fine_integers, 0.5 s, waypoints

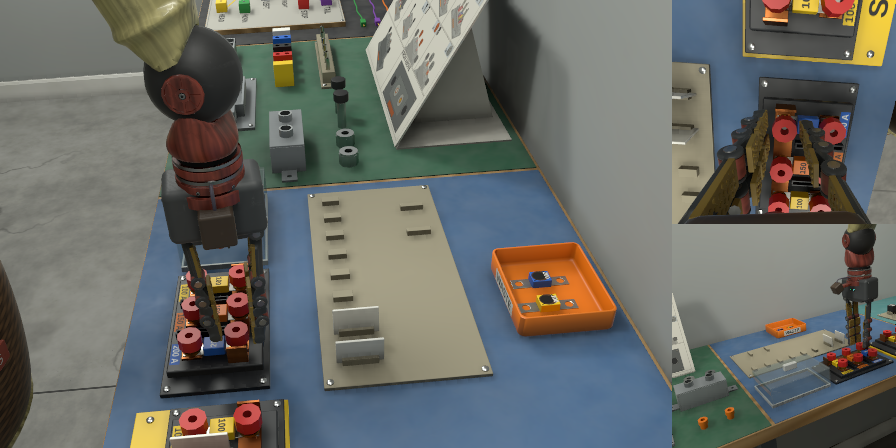R 482 39 61, 0 0 -100, -94 -33 0, 31. Camera 696 -511 583, -15 81 -57, 99 15 -4
48242,3874,6086,-25634,18140,-60,3138

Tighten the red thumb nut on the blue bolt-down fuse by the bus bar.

48268,3912,6080,-31394,664,-29,3142
